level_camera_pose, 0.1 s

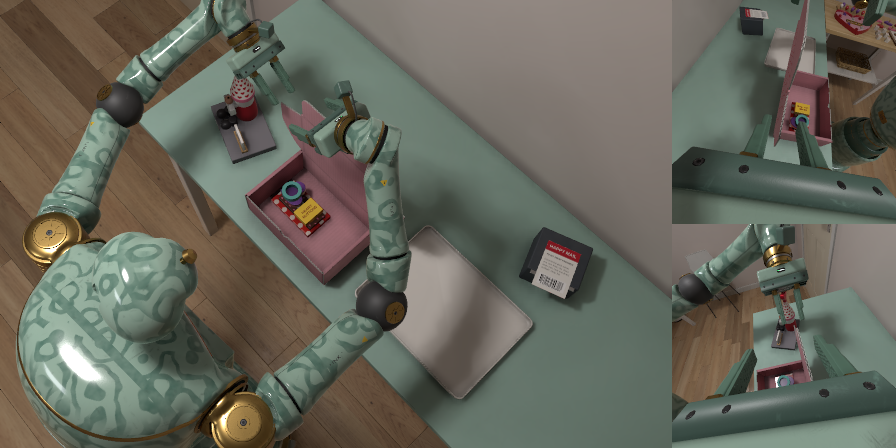R -35 1092 669, -55 58 61, 75 1 66, 80. L -106 1182 782, 53 64 -56, -73 0 -69, 35. Base. Camera 1439, 1 93 38, 100 -1 0
R491773417445558561575501566080 L473796445553564444427500431035 B500500500

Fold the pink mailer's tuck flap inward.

R489776420445558561575501566080 L479802440553564444427500431030
